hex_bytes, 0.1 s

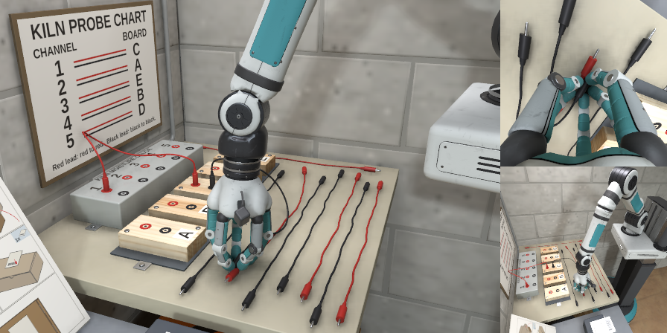R -25 450 695, -6 99 -9, -62 3 78, 17, tips 0 -15 147, 19 -7 147, 9 12 147, -11 16 148, -21 -6 147. Base. Camera 468, 0 38 93, 100 0 0

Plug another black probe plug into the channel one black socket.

800800800800800800FFF80084A7D97958277C97BC7A07C08417A67C78618207BE800800800
